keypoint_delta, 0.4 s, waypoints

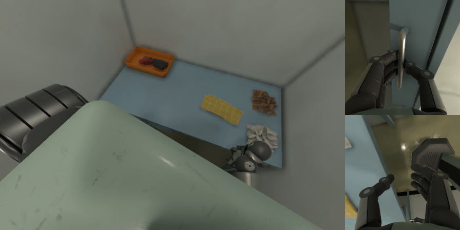R 335 730 106, -1 100 4, -48 3 -88, 36, tips 0 -28 145, 23 26 146, 0 26 146, -23 26 146. L -257 865 365, 35 17 92, 7 -99 16, 0, tips 0 3 143, 23 -4 145, 0 -9 147, -23 -4 146. Base. Head 31 63. Camera 1576, 0 89 45, 100 0 0

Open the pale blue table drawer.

R500500499502499505498500497t500500500i500500500m500500500r500500500 L439499342500496500499505499t500483490i500507497m500512495r500507496 B500500500
